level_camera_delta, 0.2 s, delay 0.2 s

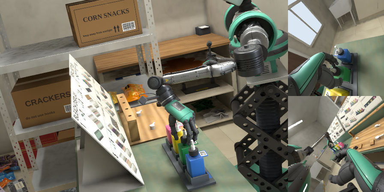R 286 524 1657, 45 1 -89, -89 1 -45, 51, tips 15 14 124, 24 80 126, 6 80 125, -10 40 66, -21 39 60. L 40 579 1080, -2 100 1, -74 -2 67, 45, tips 15 -17 125, 24 -76 125, 6 -77 126, -10 -40 66, -22 -39 59. Base. Camera 707, -6 34 94, 99 17 0

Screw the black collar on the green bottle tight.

R500500500500500500499t500500500i500500500m499499500r500500500l500500500 L504498501499497497482t500490500i500509500m500511500r500501500l500500500 B500500500
